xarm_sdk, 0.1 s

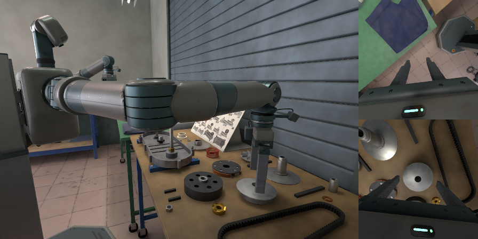R 454 -747 888, 0 0 -100, -86 -52 0, 128. L 487 379 1065, 0 0 -100, -80 -60 0, 56. Base. Camera -85 -962 1188, 67 71 -21, 73 -69 -1
right.set_servo_cartesian([454.3, -747.2, 888.4, -180.0, 0.0, -58.9])
right.set_gripper_position(850)
left.set_servo_cartesian([486.9, 379.4, 1065.4, -179.9, 0.0, -53.3])
left.set_gripper_position(371)
base.move(0.0, 0.0, 0.0)

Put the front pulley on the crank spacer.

right.set_servo_cartesian([454.7, -747.3, 886.7, -179.9, -0.1, -58.9])
left.set_servo_cartesian([486.9, 379.1, 1065.5, -179.9, 0.1, -53.3])
